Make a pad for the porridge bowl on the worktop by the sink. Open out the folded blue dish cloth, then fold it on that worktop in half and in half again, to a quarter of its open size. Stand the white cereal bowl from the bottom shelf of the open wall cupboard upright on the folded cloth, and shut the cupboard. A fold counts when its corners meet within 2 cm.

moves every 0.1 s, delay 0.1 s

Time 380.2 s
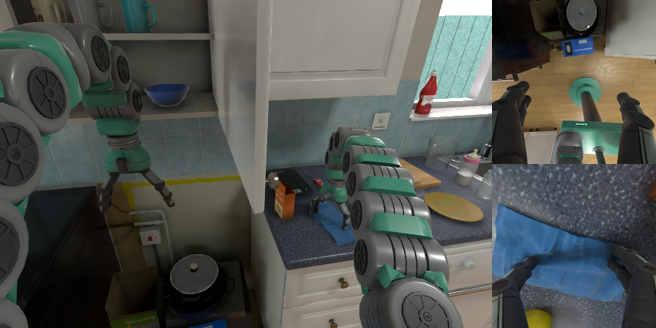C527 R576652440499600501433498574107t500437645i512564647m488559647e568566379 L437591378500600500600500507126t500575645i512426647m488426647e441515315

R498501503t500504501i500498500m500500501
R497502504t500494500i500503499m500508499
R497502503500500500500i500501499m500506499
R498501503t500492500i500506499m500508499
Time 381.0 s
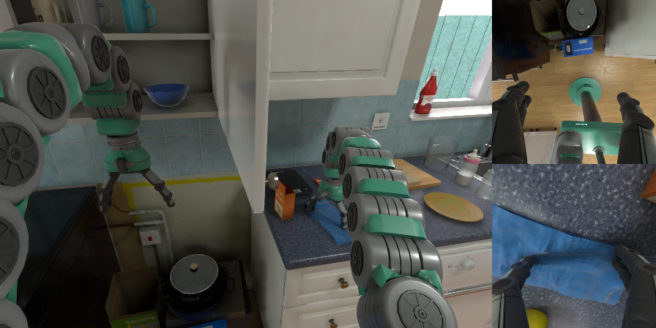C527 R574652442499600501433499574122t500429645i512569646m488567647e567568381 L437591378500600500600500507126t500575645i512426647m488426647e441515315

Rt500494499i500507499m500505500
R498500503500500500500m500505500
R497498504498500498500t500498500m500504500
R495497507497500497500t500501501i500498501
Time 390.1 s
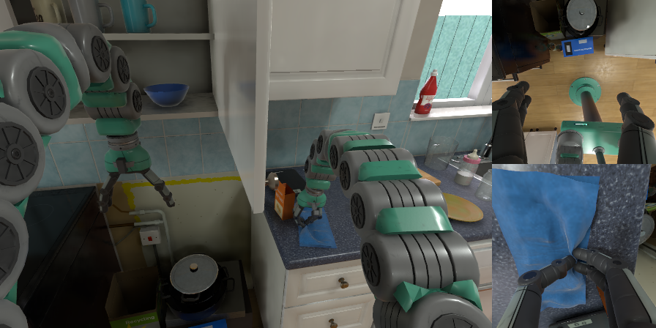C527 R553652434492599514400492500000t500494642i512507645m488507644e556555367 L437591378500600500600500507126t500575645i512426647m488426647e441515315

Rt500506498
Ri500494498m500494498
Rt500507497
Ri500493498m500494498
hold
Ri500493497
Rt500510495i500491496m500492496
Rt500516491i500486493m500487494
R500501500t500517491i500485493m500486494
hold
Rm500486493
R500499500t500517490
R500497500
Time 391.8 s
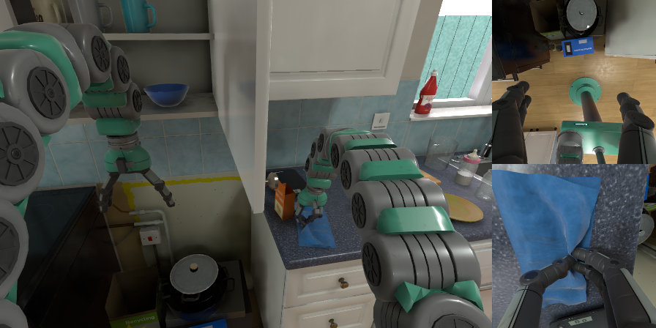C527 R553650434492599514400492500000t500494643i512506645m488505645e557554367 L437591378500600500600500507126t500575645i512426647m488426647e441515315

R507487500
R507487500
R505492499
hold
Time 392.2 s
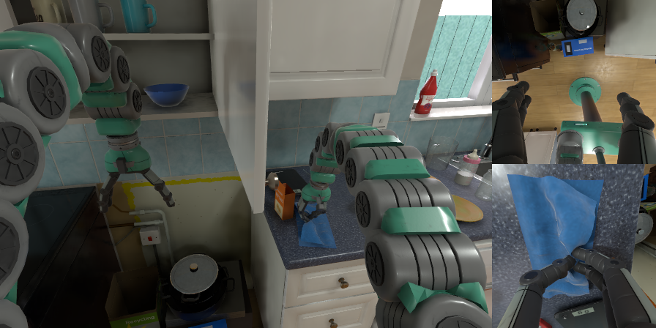C527 R556646434492599514400492500000t500494643i512506645m488505645e559552366 L437591378500600500600500507126t500575645i512426647m488426647e441515315

R500499500
hold
hold
hold
R509493500498501499500
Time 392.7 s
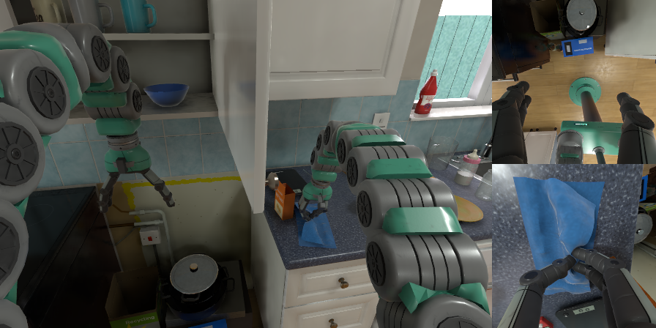C527 R557645434492599514400492500000t500494643i512506645m488505645e559552366 L437591378500600500600500507126t500575645i512426647m488426647e441515315

R519486499496502498500
R527480500494502497500
R531480499493502496500
R534483499493502496500
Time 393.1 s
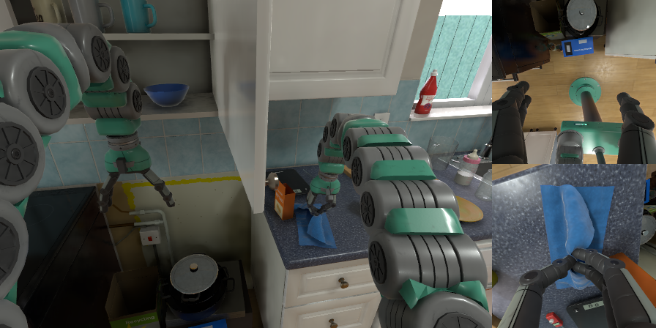C527 R565639433496600508400495503000t500494643i512505645m488505645e562551367 L437591378500600500600500507126t500575645i512426647m488426647e441515315

R535488498495502497500
R534498498500501498500
R532510497503500498500
R531517497505500499500
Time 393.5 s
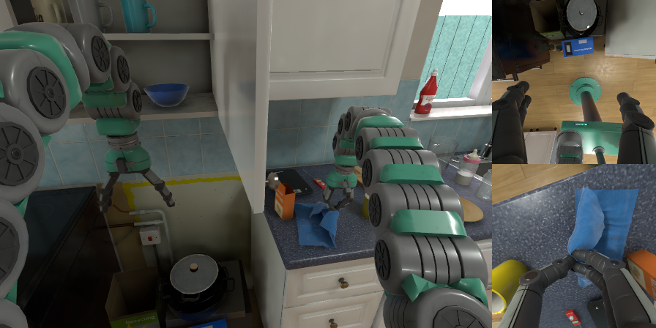C527 R579636433500600504400499505000t500494643i512505645m488505645e569552369 L437591378500600500600500507126t500575645i512426647m488426647e441515315

R530518498507500499500
R528518497506500499500
R525517498505500499500
R521516499
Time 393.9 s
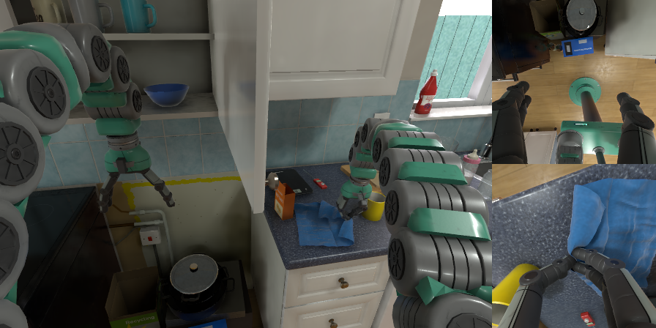C527 R591643432501599512400500505000t500494643i512505645m488505645e576552366 L437591378500600500600500507126t500575645i512426647m488426647e441515315

R515515498501500500500
R508509500
hold
R501499500
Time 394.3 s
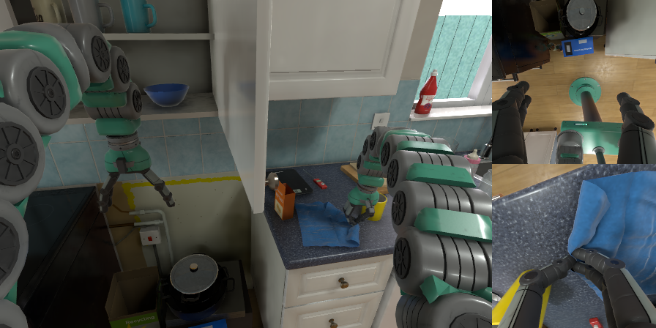C527 R596648432501599514400500505000t500494643i512505645m488505645e581555365 L437591378500600500600500507126t500575645i512426647m488426647e441515315

hold
hold
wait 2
R501502500t500514492i500488494m500489494
R502503500t500502498i500500498m500500498
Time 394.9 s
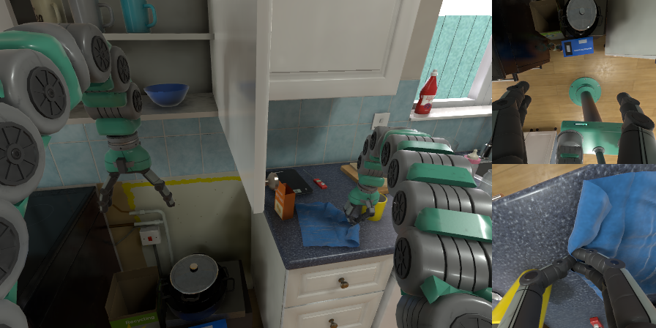C527 R596648432501599514400500505000t500494643i512506645m488505645e581555365 L437591378500600500600500507126t500575645i512426647m488426647e441515315

R502503500t500487502i500513501m500513501
R502503500t500482503i500517502m500517502
R503504500t500482503i500516502m500517502
R503504500t500491501i500508501m500509501
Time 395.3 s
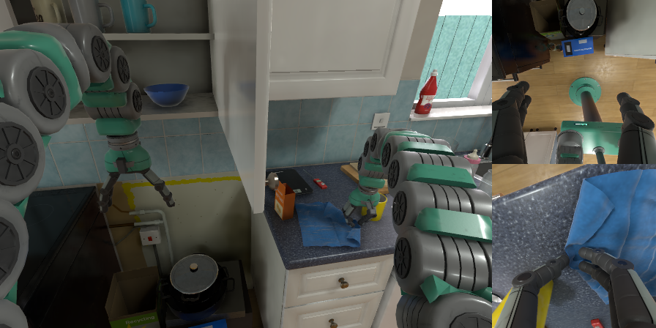C527 R597649432501599514400500505019t500481645i512518646m488517646e582556366 L437591378500600500600500507126t500575645i512426647m488426647e441515315

R506502500i500503500
R508500499
R510500499
R510500499
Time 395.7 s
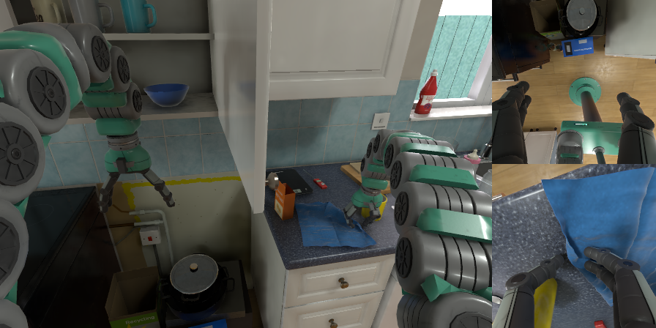C527 R600650431501599514400500505030t500476646i512523647m488523647e583556366 L437591378500600500600500507126t500575645i512426647m488426647e441515315

R511500500
R510500500
R510500499
R509498499t500503500i500497500m500497500
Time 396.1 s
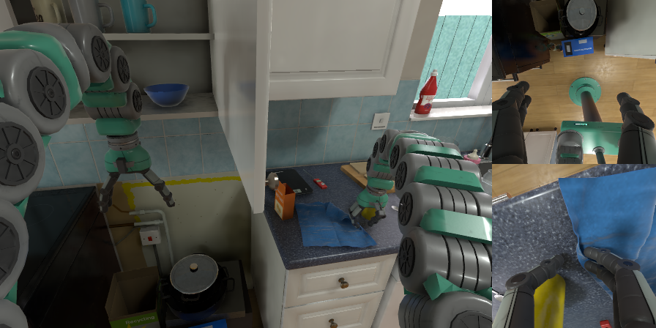C527 R604650431501599514400500505030t500476646i512523647m488523647e586557366 L437591378500600500600500507126t500575645i512426647m488426647e441515315

R505490498t500505500i500495500m500495500
R499481497t500505500i500495500
R488475498499496500500t500505500i500495500m500495500
R477475501498492500500t500502499i500498499m500499499
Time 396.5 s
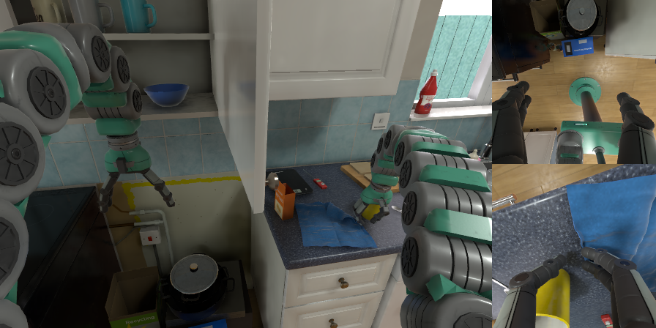C527 R606645430501599514400500504021t500480646i512518647m488519647e588555364 L437591378500600500600500507126t500575645i512426647m488426647e441515315

R466483506496488499500t500509497i500493498m500493498
R459491512495485499500t500501500i500499500m500499500
R455496514494483499500t500507498i500494499m500495499
R455497514495482499500t500498501i500501501m500501501
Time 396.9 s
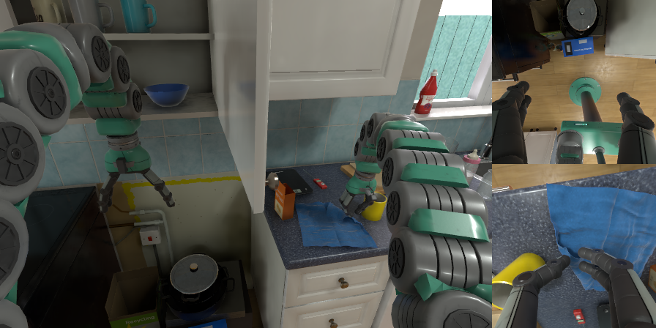C527 R591638433500600508401501486012t500486644i512514646m488515646e579553367 L437591378500600500600500507126t500575645i512426647m488426647e441515315

R457498512495483500500t500503500i500498500m500498500
R461500511495486500500t500496502i500502501m500501501
R470498509497489500500t500497501
R479499507498492500500
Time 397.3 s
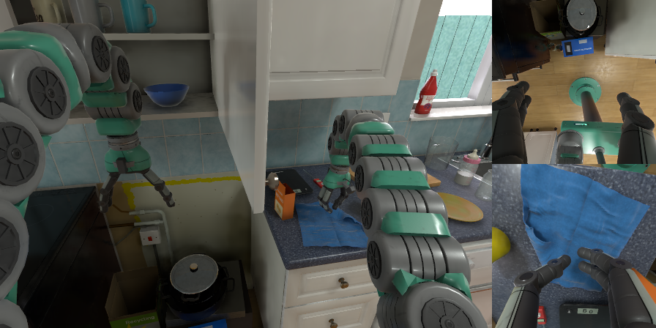C527 R574637438500600502407500464011t500486645i512513646m488514646e568558374 L437591378500600500600500507126t500575645i512426647m488426647e441515315

R490499503499496500500
Ri500501500
hold
R500501500
hold
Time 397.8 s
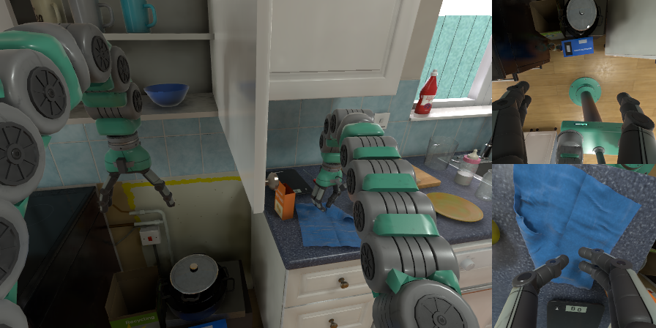C527 R570637439500600500409500459014t500484645i512515647m488515646e565560377 L437591378500600500600500507126t500575645i512426647m488426647e441515315

hold
R500504501501497501500
R499509502502494501500
R498514503503492501500
R497516503504492501500
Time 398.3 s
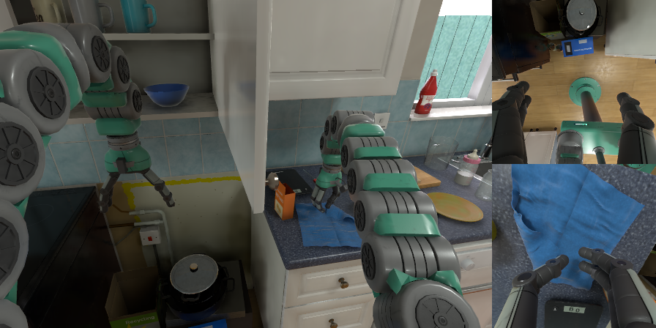C527 R570639440499600502410500456014t500484645i512515647m488515646e565560376 L437591378500600500600500507126t500575645i512426647m488426647e441515315

R499517503504494501500
R499517501502496501500
R499515502
R499514501501499500500
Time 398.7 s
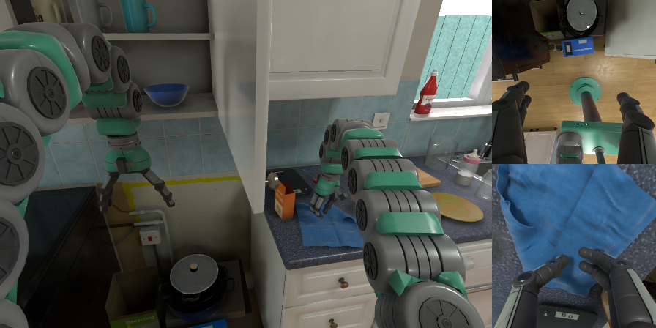C527 R569646441497600505415501448014t500484645i512515647m488515646e566561376 L437591378500600500600500507126t500575645i512426647m488426647e441515315

R500514499
R500513499t500497500i500503500m500503500
R501509501
R502503502m500503500
